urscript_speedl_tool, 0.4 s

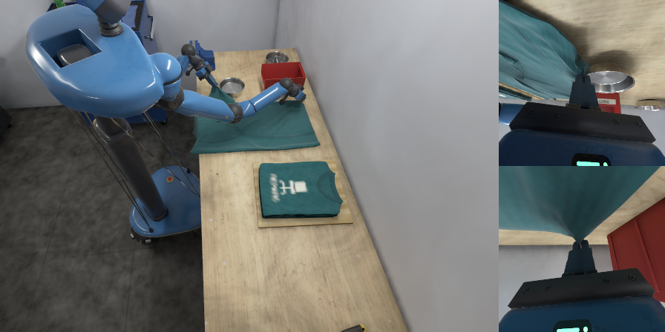R 337 1070 1260, 56 71 43, -61 0 80, 3. L -169 1026 1303, 56 82 -15, 24 1 97, 2. Base. Camera 1991, 2 81 58, 100 -3 0

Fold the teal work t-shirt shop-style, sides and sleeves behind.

speedl(in_tool([-0.017, -0.028, -0.036, 0.01, 0.04, -0.01]), a=5) # right
rq_move(243) # right
speedl(in_tool([-0.064, -0.042, -0.065, 0.02, -0.20, -0.09]), a=5) # left
rq_move(255) # left
set_base([0.000, 0.000, 0.000])
